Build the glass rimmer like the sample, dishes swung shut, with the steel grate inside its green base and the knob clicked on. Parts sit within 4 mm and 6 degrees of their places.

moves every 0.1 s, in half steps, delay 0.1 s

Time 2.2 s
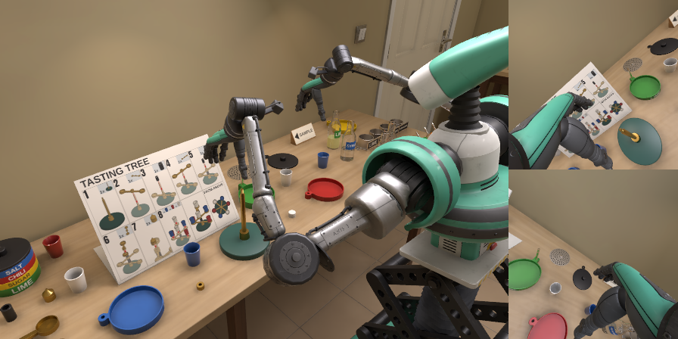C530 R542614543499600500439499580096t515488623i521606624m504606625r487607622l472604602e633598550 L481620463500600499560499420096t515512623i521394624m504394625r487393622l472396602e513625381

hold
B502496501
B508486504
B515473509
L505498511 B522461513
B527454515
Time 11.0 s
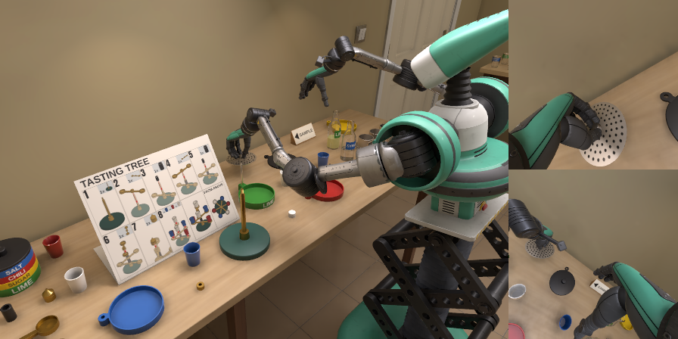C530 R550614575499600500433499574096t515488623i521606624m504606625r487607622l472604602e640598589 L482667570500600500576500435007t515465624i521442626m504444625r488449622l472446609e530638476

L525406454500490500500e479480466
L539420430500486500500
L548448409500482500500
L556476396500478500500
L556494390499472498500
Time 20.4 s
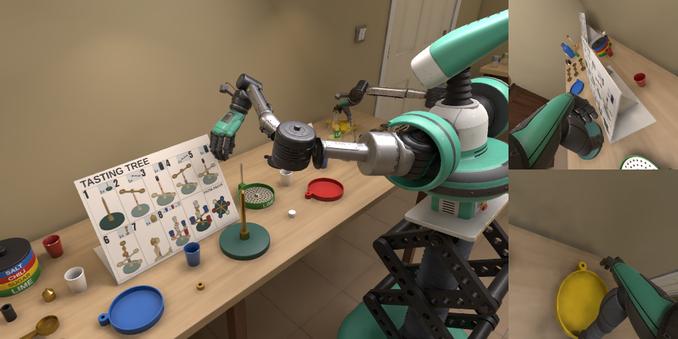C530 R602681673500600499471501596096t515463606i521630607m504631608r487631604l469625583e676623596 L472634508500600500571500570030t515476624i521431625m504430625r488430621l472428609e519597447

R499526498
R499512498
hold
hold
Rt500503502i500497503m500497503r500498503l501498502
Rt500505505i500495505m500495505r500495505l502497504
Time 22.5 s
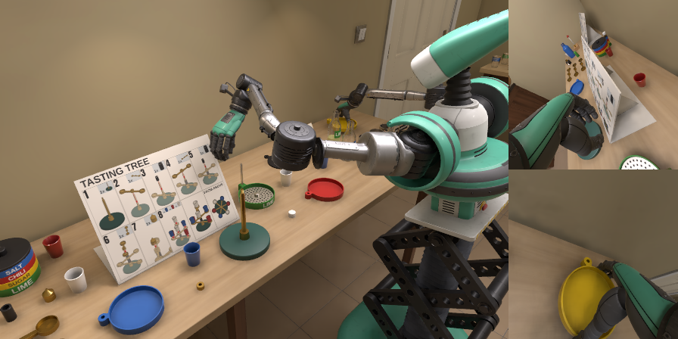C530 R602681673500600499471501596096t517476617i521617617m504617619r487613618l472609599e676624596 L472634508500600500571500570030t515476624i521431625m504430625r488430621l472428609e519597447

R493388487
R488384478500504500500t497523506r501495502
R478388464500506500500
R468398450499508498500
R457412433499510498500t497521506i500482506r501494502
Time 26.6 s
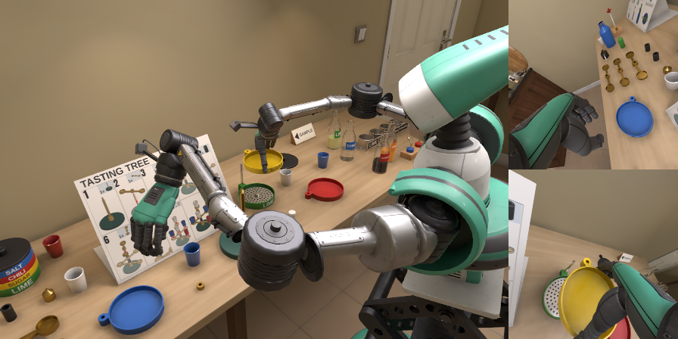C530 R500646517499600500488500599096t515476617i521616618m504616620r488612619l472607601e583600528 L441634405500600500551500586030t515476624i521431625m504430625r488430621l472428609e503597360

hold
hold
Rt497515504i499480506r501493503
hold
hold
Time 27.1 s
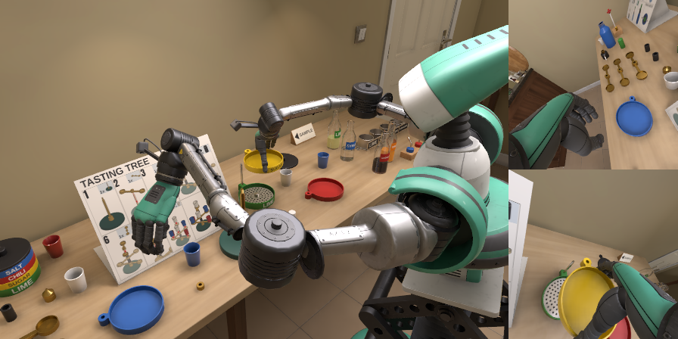C530 R501646518499600500488500599096t516476617i521616618m504616620r488612619l472607601e583600528 L441634406500600500551500586030t515476624i521431625m504430625r488430621l472428609e503597360

Rr501490503
hold
hold
R498516499498498501500
R495532497496498501500
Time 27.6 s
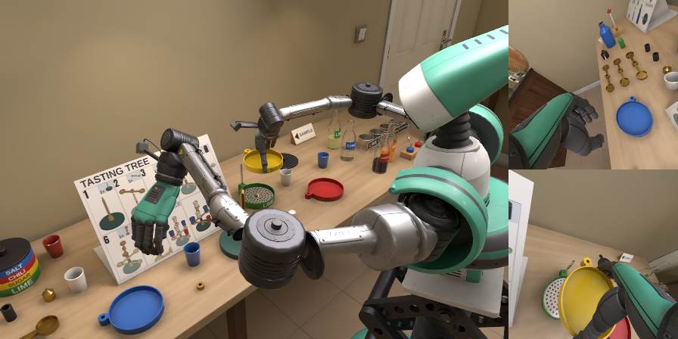C530 R501646518499600499488501599096t516476617i521616618m504616620r488612619l472607601e583600528 L441634406500600500551500586030t515476624i521431625m504430625r488430621l472428609e503597360

R498540499
R498536501
R500522500
hold
hold
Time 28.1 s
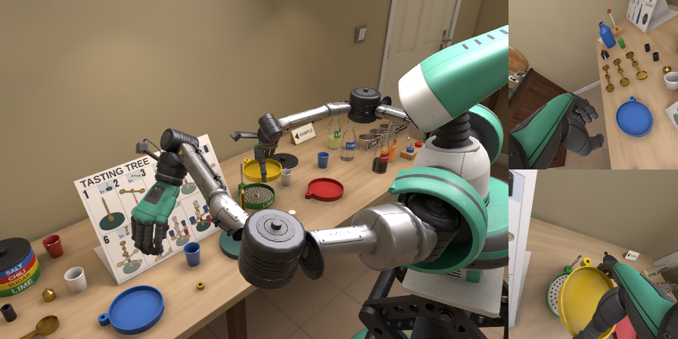C530 R500655518499600498487502599096t516476617i521616618m504616620r488612619l472607601e583604528 L441634406500600499551500586030t515476624i521431625m504430625r488430621l472428609e503597360

hold
R492498508
R482498519t495515505i499479507m501489503
R479498522500498500500
R478498520
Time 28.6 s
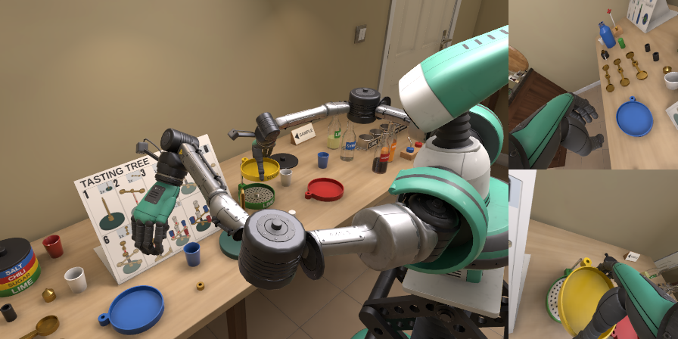C530 R497654521499600498487502599096t516476617i521616618m504616620r488611620l472607601e582604527 L441634406500600500551500586030t515476624i521431625m504430625r488430621l472428609e503597360

R485498514
R494498508r501493502
R499502502
R500508500
R499516498
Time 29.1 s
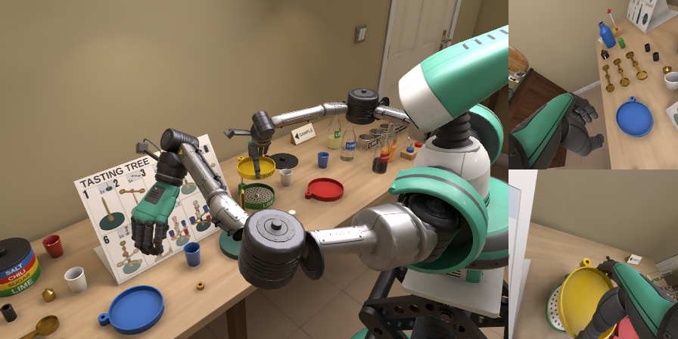C530 R495655523499600498486502599096t516475617i521615619m504615621r488611620l472607601e580604526 L441634406500600500551500586030t515476624i521431625m504430625r488430621l472428609e503597360

R499518498
R502512499
hold
hold
hold
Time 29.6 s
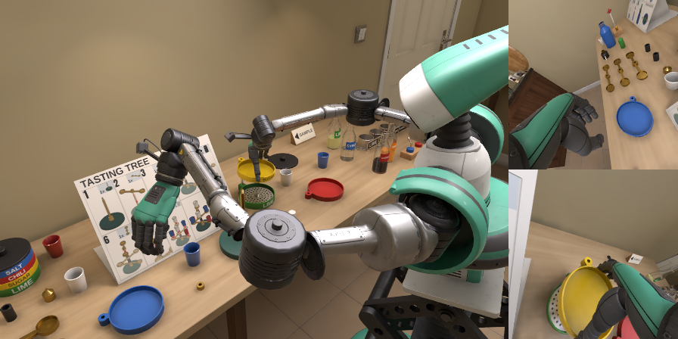C530 R494657523498600499486501599096t516475617i521616618m504615621r488611620l472607601e580605526 L441634406500600500551500586030t515476624i521431625m504430625r488430621l472428609e503597360

R500494500
R500484500
R499486502496500493500
R499492502497500488500
R499498502497500490500
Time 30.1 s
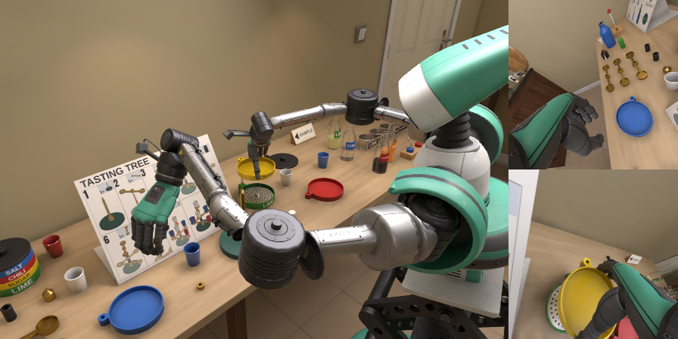C530 R494655524502600497486503599096t516475617i521615619m504615621r488611620l472607601e580604525 L441634406500600499551500586030t515476624i521431625m504430625r488430621l472428609e503597360

R501500502498500494500
R502504499
R502510499
R501516498
R501518498
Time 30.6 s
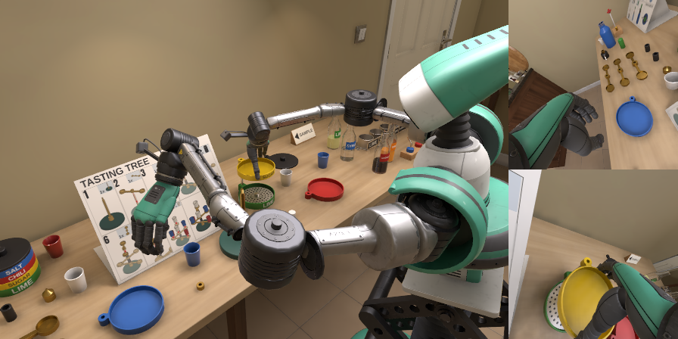C530 R494657524505600497486504599096t516475617i521615618m505616621r488611620l472607601e578604523 L441634406500600500551500586030t515476624i521431625m504430625r488430621l472428609e503597360

R501512498
R501504498
hold
hold
R502526499496500501500
R502550499493500504500t497516505i499479506m499490502r502492502
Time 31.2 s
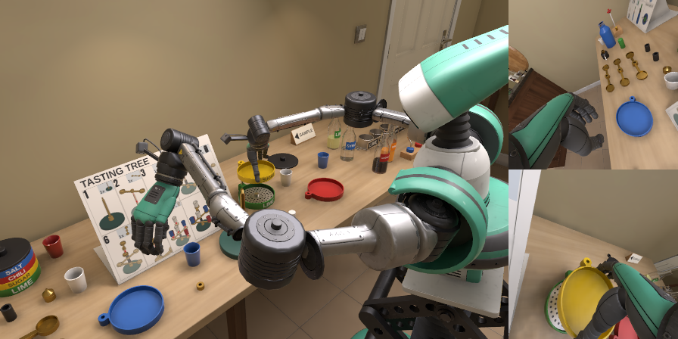C530 R494659524505600497486504599096t516475617i521615619m505616621r488611620l472607601e578605523 L441634406500600499551500586030t515476624i521431625m504430625r488430621l472428609e503597360

R502558499
R502556499
R501554498
R501550498
R501536498502500501500
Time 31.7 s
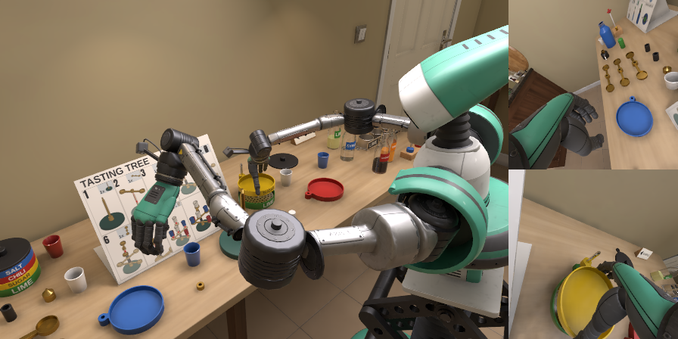C530 R494673524504600494486507599096t517475617i521615618m504615621r488610620l472607601e579612524 L441634406500600500551500586030t515476624i521431625m504430625r488430621l472428609e503597360

R503522497503500503500
R503510497503500503500
hold
Rt495516505m500490502r501492503
hold
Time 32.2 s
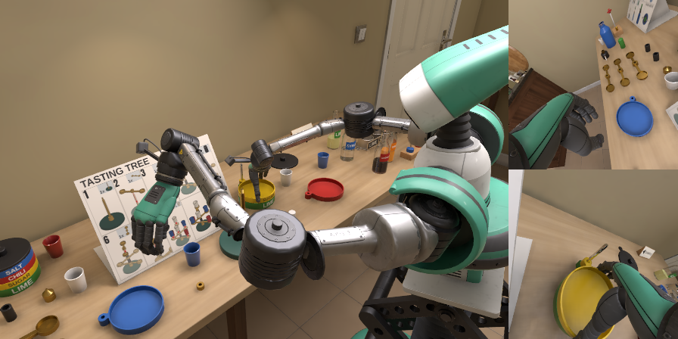C530 R494679524501600497486503599096t517475617i521615618m504615621r488610620l472607601e579614523 L441634406500600500551500586030t515476624i521431625m504430625r488430621l472428609e503597360

Rt500513505i499484505m500493501r501494502
R502504499t498504502i500495503m500498501r500498500l500501500
R500502500t500499500i500501500m500501500r500500499
R500500500t499499499i500501499m500501499r500501499l500501499
R500498500t499499499i500501499m500502499r500502499l500502498
R502486499t500498498i500501498m500502498r500503499l500503498
R504472501498498501500t503495495i500505496m500505496r500507495l500507495
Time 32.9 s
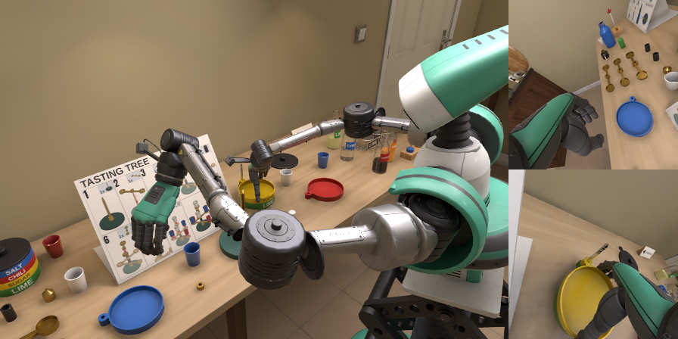C530 R494679524502600496486504599096t517473616i521618617m504618619r488612619l472608600e579614523 L441634406500600500551500586030t515476624i521431625m504430625r488430621l472428609e503597360

R518454504500486500500t498493492i500510491m500510491r500511491l499512489
R537446507500472500500t497493492i500510492m500510491r500514488l498514486
R567458511501456502500m500507493
R596478512501446502500t499498498r500507495
R613490514498442501500
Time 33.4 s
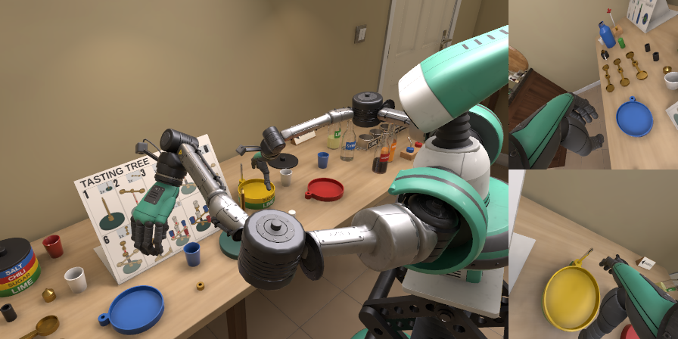C530 R502668525502600497467503594096t515464606i521629608m504629609r488628606l470623586e590608534 L441634406500600500551500586030t515476624i521431625m504430625r488430621l472428609e503597360

R618494515498442501500
R617498513498442501500
R619502512498442501500
R618506515498442501500
R611510514498442501500
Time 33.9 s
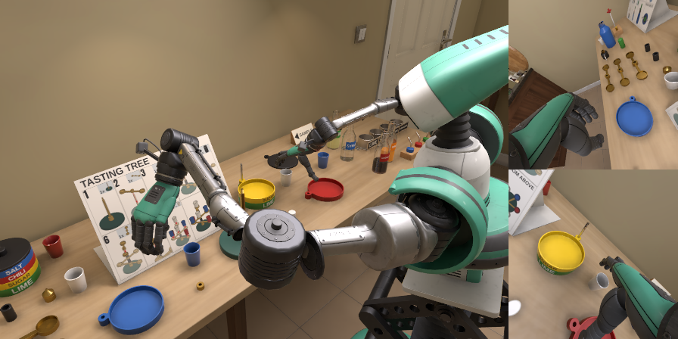C530 R534667529501600498422502563096t515463606i521629607m504630608r488631605l469625583e631607548 L441634406500600500551500586030t515476624i521431625m504430625r488430621l472428609e503597360

R600520511498442501500
R585528509499446502500
R556530508499458502500
R528526505500474500500
R509518504499488498500
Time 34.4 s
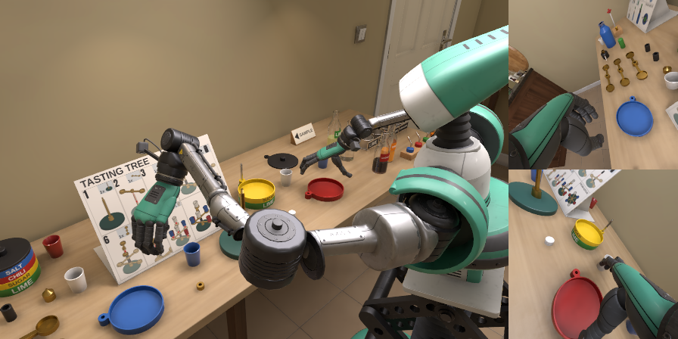C530 R558672532500600499402500518096t515463606i521629607m504630608r488631605l469625583e665609541 L441634406500600500551500586030t515476624i521431625m504430625r488430621l472428609e503597360

hold
R500500500
hold
R500500500
R500512500
R498524501
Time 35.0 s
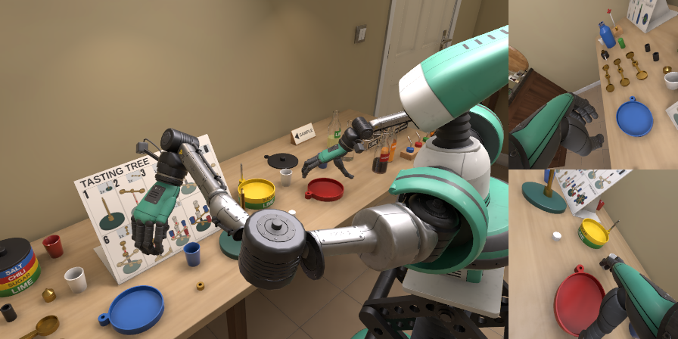C530 R559674532500600499401501513096t515463606i521629607m504630608r488631605l469625583e666609541 L441634406500600500551500586030t515476624i521431625m504430625r488430621l472428609e503597360

R498538501502500501500
R498546501
R500538500
R500524500
R500512500
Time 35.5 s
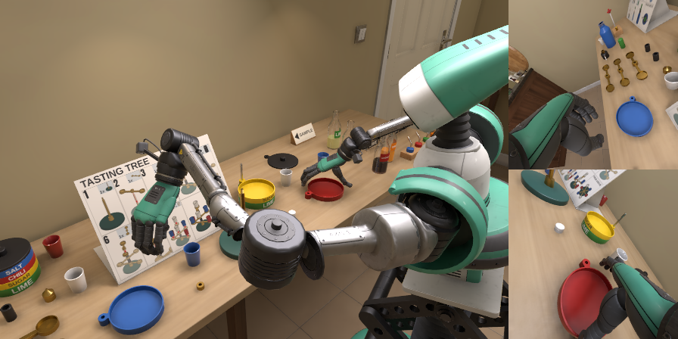C530 R558684532500600500401500513096t515463606i521629607m504630608r488631605l469625583e663610542 L441634406500600500551500586030t515476624i521431625m504430625r488430621l472428609e503597360

R500504500500502500500
hold
hold
Rt500503503i500497503m500498503r500496503l501497503
Rt500505505i500495504m500495504r500494505l501496505
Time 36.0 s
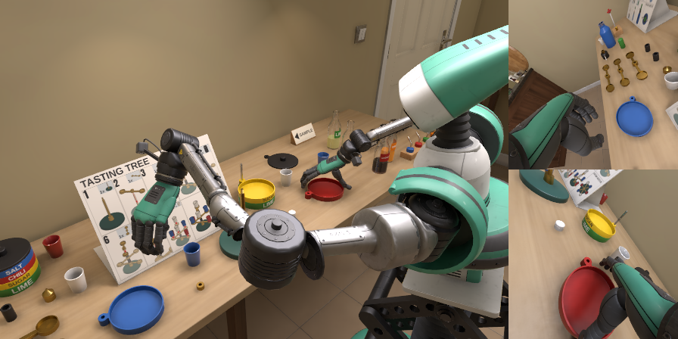C530 R558686533500600500401500514096t515463606i521629607m504630608r488631605l469625584e662611542 L441634406500600500551500586030t515476624i521431625m504430625r488430621l472428609e503597360

Ri500494504m500495504r500494505
Rt500503503i500495504m500495504r500495504l501498503
Rt500503503i500496504m500496504r500495504l501496504
Rt500503502i500497503m500496504r500495504l501496505
Rt500503502i500495504m500495504r500495504l501496504
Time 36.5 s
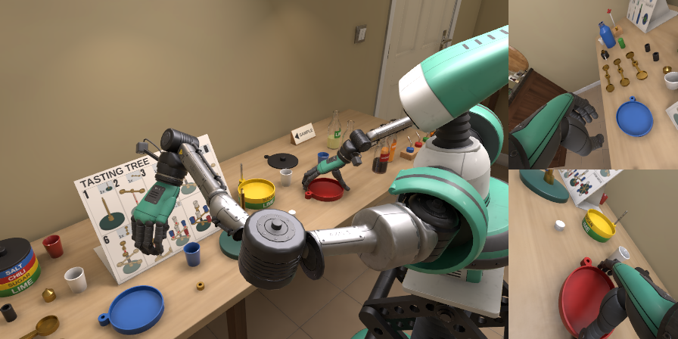C530 R558686533500600500401500514096t515470612i521622614m504623615r488622612l471619591e662611542 L441634406500600500551500586030t515476624i521431625m504430625r488430621l472428609e503597360

Rt500503502i500494504m500494504r500494504l501496504
Rt500503502i500494504m500494504r500494504l500495504
Rt500498499i500499500m500495503r500494503l500495504
R502500499t500503502i500496502m500499500l500495504
Rt500513506i500492503m500497500
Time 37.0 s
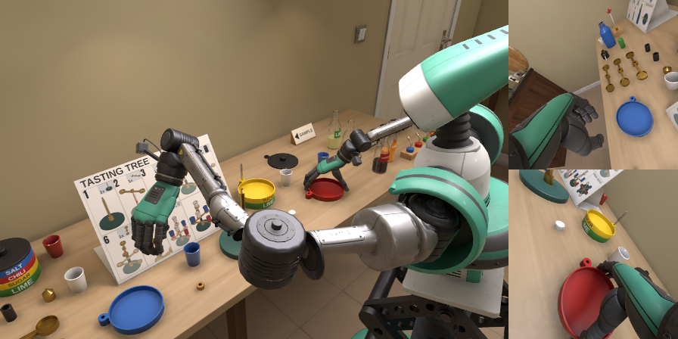C530 R558685533500600500401500514096t515471614i521617617m504616620r488613618l472611597e662611542 L441634406500600500551500586030t515476624i521431625m504430625r488430621l472428609e503597360

Rt500524509i499487505m500495500
Rt500525508i499486505m500493501r500497501
R498500501t500521507i499484506m500491502r500495502
R498490501r500494502
R500476500t498519506i500483506m500490502
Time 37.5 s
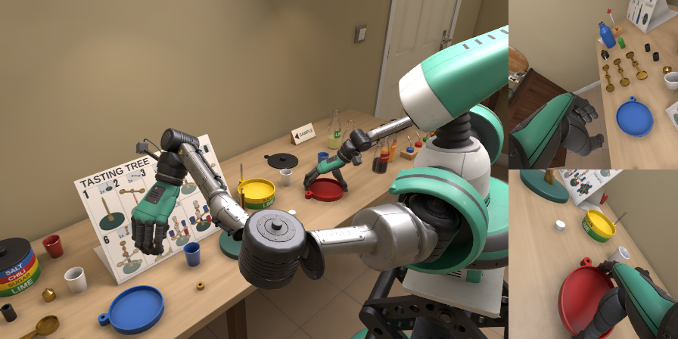C530 R558685532500600500401500514096t517477617i521618617m504617619r487613618l472609599e662611542 L441634406500600500551500586030t515476624i521431625m504430625r488430621l472428609e503597360

R500456500t497519506
R500444500
R500452500
R500468500t496519506r501495502
R500484500
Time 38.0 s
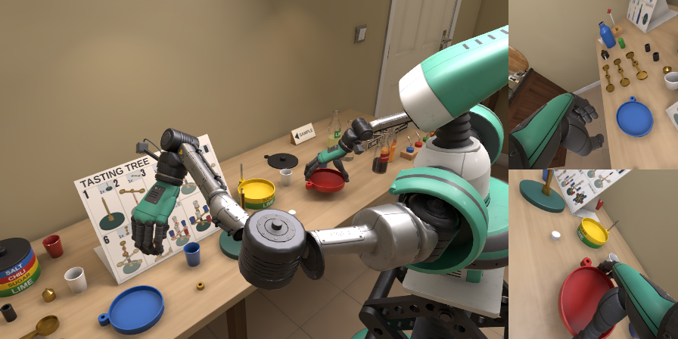C530 R558674533500600500401500514096t516476617i521617618m504617619r487612618l472609599e665609541 L441634406500600500551500586030t515476624i521431625m504430625r488430621l472428609e503597360

hold
hold
R498486499500506500500t497518506r501493502
R493472498500516500500
R478456493500530500500
